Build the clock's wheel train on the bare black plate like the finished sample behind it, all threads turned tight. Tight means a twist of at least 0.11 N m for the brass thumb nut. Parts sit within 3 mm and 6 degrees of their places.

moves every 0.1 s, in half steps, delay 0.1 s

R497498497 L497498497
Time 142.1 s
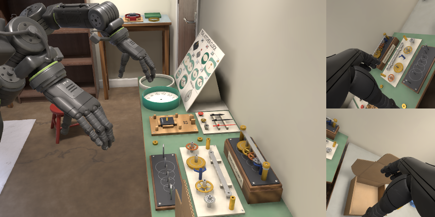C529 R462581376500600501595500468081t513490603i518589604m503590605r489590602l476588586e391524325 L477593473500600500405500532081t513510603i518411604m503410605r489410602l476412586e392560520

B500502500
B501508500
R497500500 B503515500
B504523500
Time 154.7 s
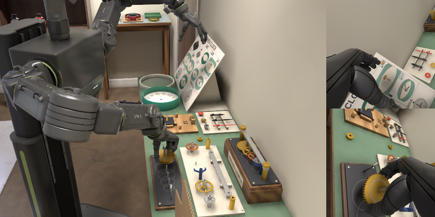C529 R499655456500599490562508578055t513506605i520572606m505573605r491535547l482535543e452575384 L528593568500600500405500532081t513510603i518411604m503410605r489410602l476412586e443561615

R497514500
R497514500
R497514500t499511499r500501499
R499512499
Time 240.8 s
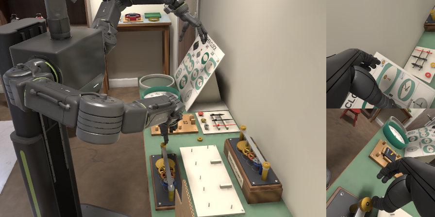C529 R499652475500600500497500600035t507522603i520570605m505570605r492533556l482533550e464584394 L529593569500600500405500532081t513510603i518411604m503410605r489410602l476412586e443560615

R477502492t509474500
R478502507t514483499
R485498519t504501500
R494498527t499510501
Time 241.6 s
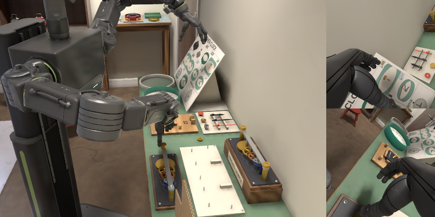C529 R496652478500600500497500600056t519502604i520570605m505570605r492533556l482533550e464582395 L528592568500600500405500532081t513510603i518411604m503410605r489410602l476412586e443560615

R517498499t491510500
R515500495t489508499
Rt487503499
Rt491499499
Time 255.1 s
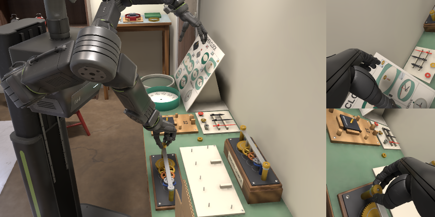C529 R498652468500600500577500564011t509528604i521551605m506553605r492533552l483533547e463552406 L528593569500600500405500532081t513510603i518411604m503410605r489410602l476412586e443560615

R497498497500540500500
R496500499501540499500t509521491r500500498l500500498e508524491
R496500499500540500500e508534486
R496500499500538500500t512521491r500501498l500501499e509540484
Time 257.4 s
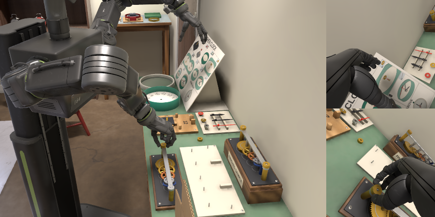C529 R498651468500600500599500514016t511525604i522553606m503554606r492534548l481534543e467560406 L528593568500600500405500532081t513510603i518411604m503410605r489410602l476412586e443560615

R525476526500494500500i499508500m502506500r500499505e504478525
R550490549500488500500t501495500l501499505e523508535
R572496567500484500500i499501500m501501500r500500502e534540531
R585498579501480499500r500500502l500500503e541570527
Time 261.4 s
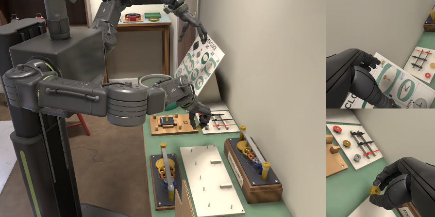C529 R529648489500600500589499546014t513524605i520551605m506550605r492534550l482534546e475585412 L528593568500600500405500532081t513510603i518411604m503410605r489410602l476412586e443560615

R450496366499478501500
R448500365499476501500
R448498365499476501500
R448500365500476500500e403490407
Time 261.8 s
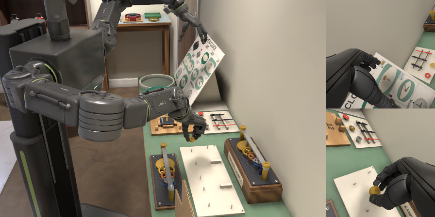C529 R521646467501600500582499557014t513524605i520551605m506550605r492534550l482534546e463582393 L528593568500600500405500532081t513510603i518411604m503410605r489410602l476412586e443561615

R448500365501476501500e401490419 Le500494500
R450500363500476503500
R450502363499476501500
R451500365499476501500
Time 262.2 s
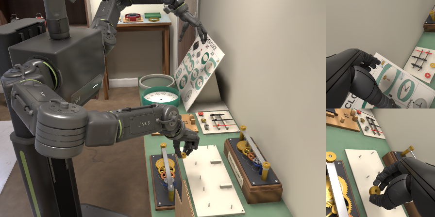C529 R513646445501600500573499568014t513524605i520551605m506550605r492534550l482534546e446581378 L528593568500600500405500532081t513510603i518411604m503410605r489410602l476412586e443560615

R453502374500478500500
R461506393500482500500
R470510423500486500500
R483512457
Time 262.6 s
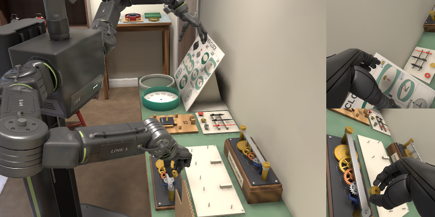C529 R505647424501600500564499577014t513524605i520551605m506550605r492534550l482534546e429584370 L528592568500600500405500532081t513510603i518411604m503410605r489410602l476412586e443560615

R492510482
R497506494
hold
hold
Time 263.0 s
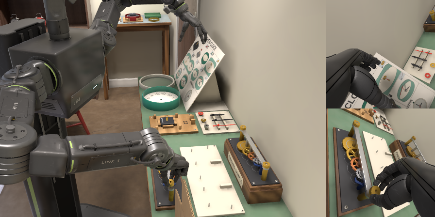C529 R504648418501600500561499579014t513524605i520551605m506550605r492534550l482534546e426586369 L528593568500600500405500532081t513510603i518411604m503410605r489410602l476412586e443560615

hold
R497500500499500501500
R501500501493500505500e519488506
R503500503488500508500
R503504503489500506500
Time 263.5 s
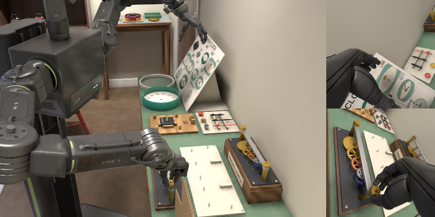C529 R504649418500600499561501579014t513524605i520551605m506550605r492534550l482534546e426586369 L528592568500600500405500532081t513510603i518411604m503410605r489410602l476412586e443560615

R500508503
R499512501
R497510500
R497506500
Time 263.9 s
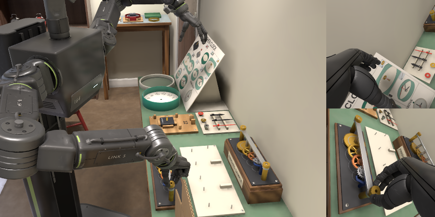C529 R504650419497600494561507579014t513524605i520551605m506550605r492534550l482534546e429584370 L528593568500600500405500532081t513510603i518411604m503410605r489410602l476412586e443560615

hold
hold
R499500499500516500500t500507498m499496499
R499500499500534500500t500510497i499495499m499495498r499501499l500500499
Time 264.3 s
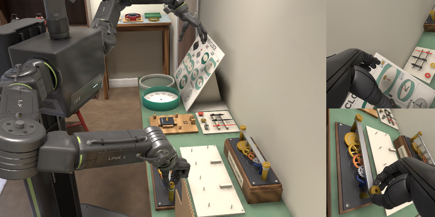C529 R504651419497600494562507579014t513524605i520551605m506550605r492534550l482534546e429584370 L528593568500600500405500532081t513510603i518411604m503410605r489410602l476412586e443560615

R499500499500546500500t501511497r499501498l500500498
R499500499500550500500t501511497i499493499m500494498
R499500499500550500500r500501498l500501498e497488500
R499500499500550500500i499493498
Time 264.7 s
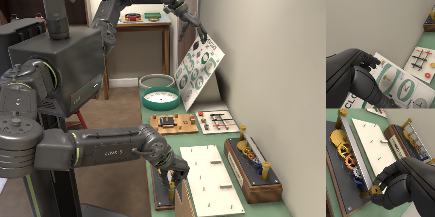C529 R504651419495600495579507561013t512525604i520551606m505550606r491535549l482534544e428583369 L528592568500600500405500532081t513510603i518411604m503410605r489410602l476412586e443560615

R497500497500550500500
R498502496501548499500t502508498i499496498m500496498
R499506499501536499500t501503499i500499499m500499499
R500510503t500499500i500501500m500501500
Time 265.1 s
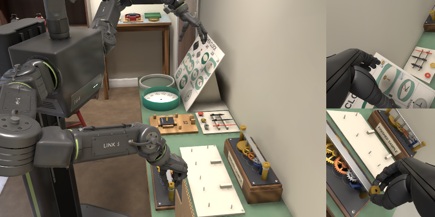C529 R504651418494600497593507536013t512525604i521551606m505550606r492536547l482535543e427582369 L528593568500600500405500532081t513510603i518411604m503410605r489410602l476412586e443560615

R506508511500504497500t500499500i500501500m500501500
R513506518500496497500m500501500
R521500522501492496500t501500500i500502500m500502500
R525500523503492494500t501501499i500504500m500503500
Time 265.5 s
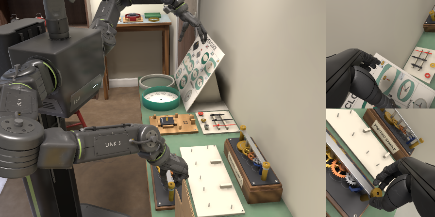C529 R505652420495600497594506533021t510518605i521552606m505551606r492536547l482535543e429583370 L528592568500600500405500532081t513510603i518411604m503410605r489410602l476412586e443560615

R530498520503492494500t502499499i499511500m500510500r500498502l500500502
R534498513503490494500t502508499i499505500m500505500r500498503l500500503
R534498504503490494500t500507499i499507500m500507500r500499502l500499502
R530498497504490493500t497503499i500509500m500510500r500499505l501498504e513494507
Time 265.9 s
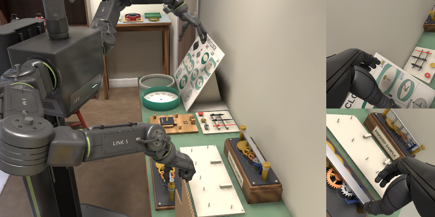C529 R510652423497600498593503537038t518509605i520560606m506559606r492534550l481535545e433584371 L528592568500600500405500532081t513510603i518411604m503410605r489410602l476412586e443560615

R518498489503492494500t493497499i500511500m500511500 Le499504501
R506498484503490497500t491494499l500500502
R492498482501490499500t490493500r500500502l500500501
R482500481500490500500t491491500l500500501
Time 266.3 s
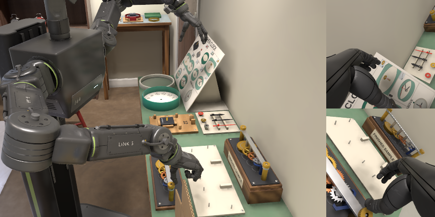C529 R514652423500600500591500542044t516514604i520570606m506570606r492533554l482533548e435582372 L529593569500600500405500532081t513510603i518411604m503410605r489410602l476412586e443561615

R474500484500490500500t492487500
R470502488500490500500t495483500l500500501
R470502497500492500500t500481500
R473500505500492500500t503486500
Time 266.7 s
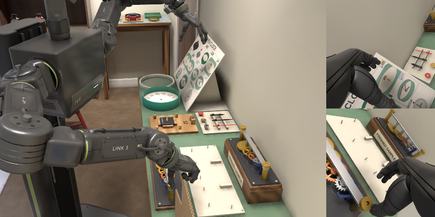C529 R510652420500600500589500546053t506506604i520571606m506570606r492533555l482533550e432582371 L528593568500600500405500532081t513510603i518411604m503410605r489410602l476412586e443560615

R483498512500492500500t505499500
R492498517500492500500t505507501
R504500520500492500500t504510501
R509500519500490500500
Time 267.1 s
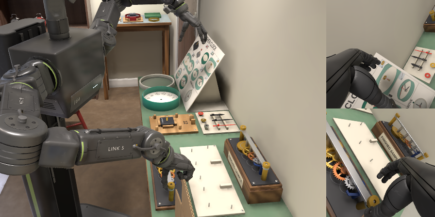C529 R508652422500600500586500550056t511503604i520571606m506570606r492533555l482533550e430582370 L528593568500600500405500532081t513510603i518411604m503410605r489410602l476412586e443560615

R515500516500490500500t501506500
R519498515500492500500t500508500
R522498509500492500500t499511500
R523498502501492499500t497513500
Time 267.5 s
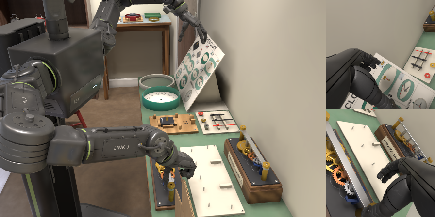C529 R510652425499600499584501555059t517499604i520571606m506570606r492533555l482533550e433582371 L528592568500600500405500532081t513510603i518411604m503410605r489410602l476412586e443560615

R515498492501490499500t494515500
R509498484501490499500t491512500
R498500479500490500500
R488500478500490500500t490501500
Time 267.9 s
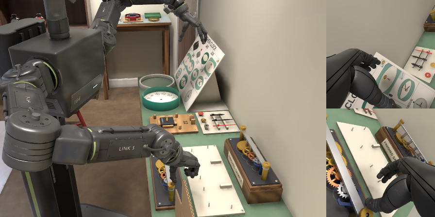C529 R512652424500600500581500559043t515515604i520571606m506570606r492533555l482533550e435583372 L528593569500600500405500532081t513510603i518411604m503410605r489410602l476412586e443560615

R478498482500492500500t494498500
R473498488500492500500t496494500
R473498494500492500500t500491500
R475500501500492500500t503488501
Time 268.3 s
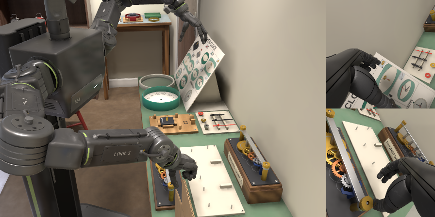C529 R510652421500600500578501563039t505519603i520571606m506570606r492533555l482533550e432583371 L528593568500600500405500532081t513510603i518411604m503410605r489410602l476412586e443560615

R481500509500492500500t506488501
R487500517500492500500t508491501
R497498521500492500500t510495501
R505498524500492500500t507499500
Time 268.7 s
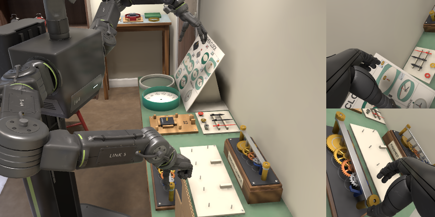C529 R507652423499600500575501566054t510504604i520571606m506570606r492533555l482533550e431584370 L528592568500600500405500532081t513510603i518411604m503410605r489410602l476412586e443560615

R512498522500492500500t505502500
R516500518501492499500t502504500
R517498511501492499500t500507500
R519498504501490499500t497509500
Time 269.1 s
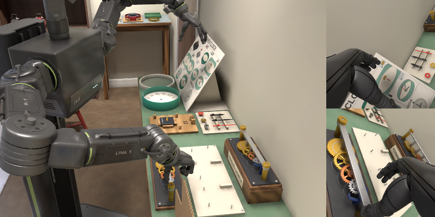C529 R509652426499600500572501570058t518500604i520571606m506570606r492533555l482533550e434584372 L528592568500600500405500532081t513510603i518411604m503410605r489410602l476412586e443560615

R514498494500490500500t495509500
R509500487500490500500t493508500
R502500480499492499500t492507501
R495500476499490499500t489504501
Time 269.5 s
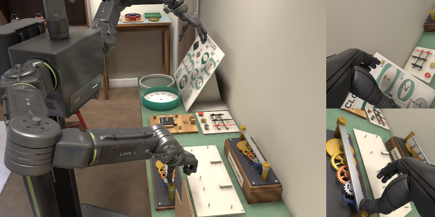C529 R511652426499600500568501573048t524510604i520571606m506570606r492533555l482533550e436585372 L528593569500600500405500532081t513510603i518411604m503410605r489410602l476412586e443560615

R485500475500490500500t488499501
R478502477500490500500t486494500
R475502483501492499500t485488500
R474502490500492500500t487482500
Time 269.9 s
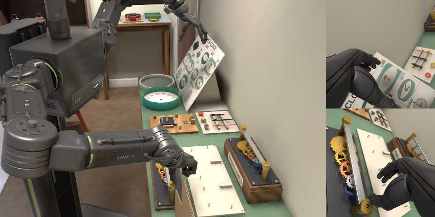C529 R509651424500600500564500577033t514526603i520571606m506570606r492533555l482533550e434586371 L528593569500600500405500532081t513510603i518411604m503410605r489410602l476412586e443560615

R477502498500494500500t492476501
R479502508t498475500
R489500517t503481500
R501498523t508493500e516494506
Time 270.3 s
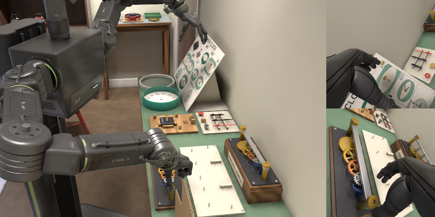C529 R506652423500600500562500579055t502503603i520571606m506570606r492533555l482533550e431586370 L528592568500600500405500532081t513510603i518411604m503410605r489410602l476412586e443560615

R509498522t509504502e522490509
R516500518t508509502
R519500512t508513502
R520498508t505517501
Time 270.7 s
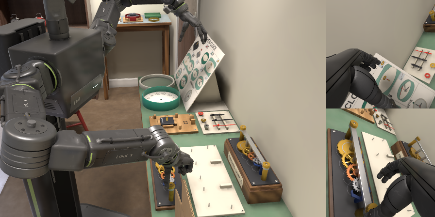C529 R507652426499600500562501579064t512494604i520571606m506570606r492533555l482533550e434585372 L528592568500600500405500532081t513510603i518411604m503410605r489410602l476412586e443560615

R518498498t500520500
R515498490t495521500
R508500480t491516499
R499500475t489509499
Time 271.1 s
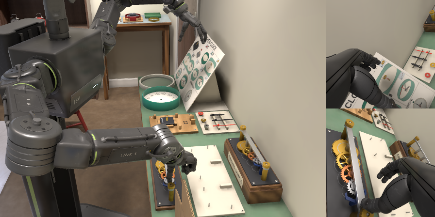C529 R510651427499600500562501578045t521513604i520571606m506570606r492533555l482533550e436585373 L528593569500600500405500532081t513510603i518411604m503410605r489410602l476412586e443560615

R488500475t492502499
R479500481t495497500
R481500488t497492501
Rt499487502
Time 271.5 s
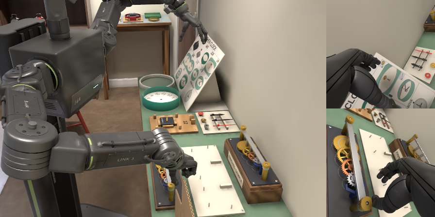C529 R509652423500600500562500579034t509524602i520571606m506570606r492533555l482533550e434586372 L528593568500600500405500532081t513510603i518411604m503410605r489410602l476412586e443560615

R491500495t502483503
Rt504480503
Rt506480502
Rt509482501
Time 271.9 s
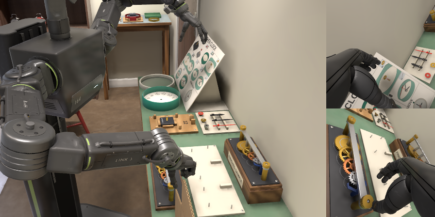C529 R509652422500600500561500579046t505513604i520571606m506570606r492533555l482533550e433586371 L528593568500600500405500532081t513510603i518411604m503410605r489410602l476412586e443560615

Rt510490500
R497498500t504500500
R492500500t500506500
R487500502t498507500
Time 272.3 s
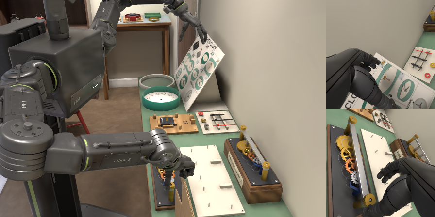C529 R508652422500600500562500579057t515501605i520571606m506570606r492533555l482533550e432586371 L528592568500600500405500532081t513510603i518411604m503410605r489410602l476412586e443560615

R485500508t498506500
R488498513t499505500
R496498519t500505500
R504498523
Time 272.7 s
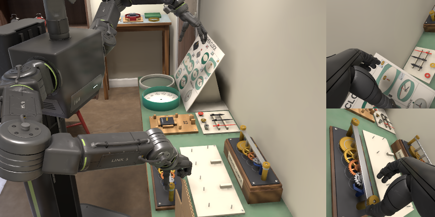C529 R506652423500600500562500579053t511505604i520571606m506570606r492533555l482533550e431586370 L528592568500600500405500532081t513510603i518411604m503410605r489410602l476412586e443560615

R511498524t502507500
R516498521
R520498513t500512500
R523498505t496514500
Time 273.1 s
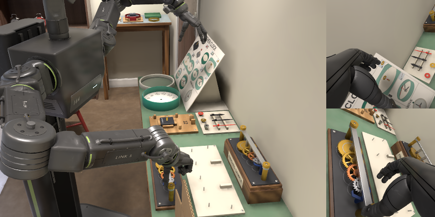C529 R507652426499600500562501579057t518501604i520571606m506570606r492533555l482533550e434586371 L528592568500600500405500532081t513510603i518411604m503410605r489410602l476412586e443560615

R520498494t493513500
R512500484
R502500477t490503499
R492498476t496498500
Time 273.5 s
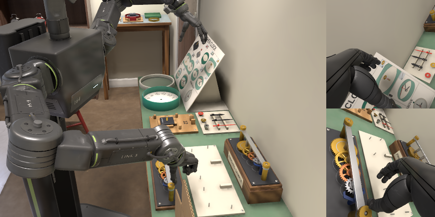C529 R511652426499600500562501579042t513517604i520571606m506570606r492533555l482533550e436586373 L529593569500600500405500532081t513510603i518411604m503410605r489410602l476412586e443560615

R484498479t497494500e481498491
R481498482t500491501e481498491
R484500488t502488501e487498493
Rt504485501e493500496
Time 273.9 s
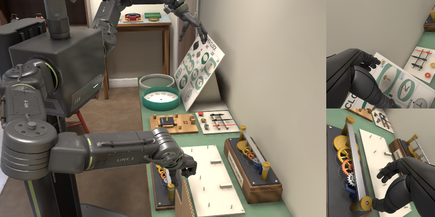C529 R509652423500600500562500579039t507519603i520571606m506570606r492533555l482533550e433586371 L528593569500600500405500532081t513510603i518411604m503410605r489410602l476412586e443560615

Rt507485501
Rt509488500
Rt508494500
Rt504499500
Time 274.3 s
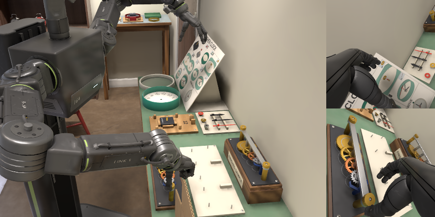C529 R508652422500600500562500579056t513503604i520571606m506570606r492533555l482533550e432586371 L528592568500600500405500532081t513510603i518411604m503410605r489410602l476412586e443560615

Rt499504501
Rt498506501
R500498500t498506500
Rt498506500
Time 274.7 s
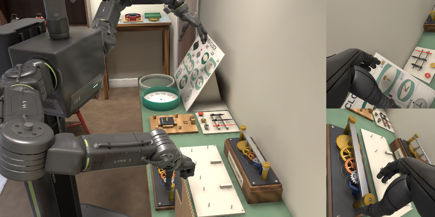C529 R508652422500600500562500579055t514503605i520571606m506570606r492533555l482533550e432586371 L528593568500600500405500532081t513510603i518411604m503410605r489410602l476412586e443560615

Rt498506500
Rt498507500
Rt498508500
Rt498508499
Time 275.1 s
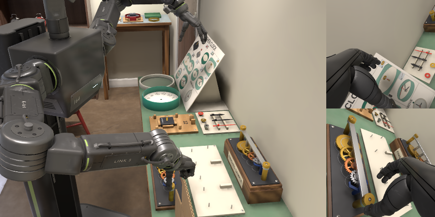C529 R508652422500600500562500579054t513504605i520571606m506570606r492533555l482533550e432586371 L528592568500600500405500532081t513510603i518411604m503410605r489410602l476412586e443560615

Rt499509499
R497498503
R494498503t500508500
R490498505t501508500
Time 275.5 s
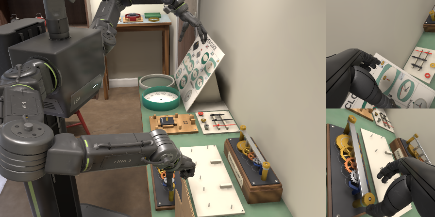C529 R508652422500600500562500579052t511506604i520571606m506570606r492533555l482533550e432586371 L528592568500600500405500532081t513510603i518411604m503410605r489410602l476412586e443560615

R489498506t502508500
R490498507t503508500
R490498510t504508500
R493498513t506508500
